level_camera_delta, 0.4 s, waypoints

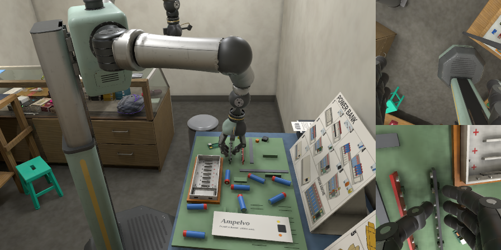R 123 695 977, -13 99 2, -98 -14 15, 12, tips 0 -15 145, 23 14 146, 0 14 146, -23 14 146. L -90 433 1478, 0 100 0, 34 0 -94, 126, tips 0 76 145, 23 -74 147, 0 -74 147, -23 -74 147. Base. Camera 735, -3 50 87, 100 7 0

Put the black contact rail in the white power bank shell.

R500506500500500500499t500500500i500500500m500500500r500500500 L500500500 B500500500
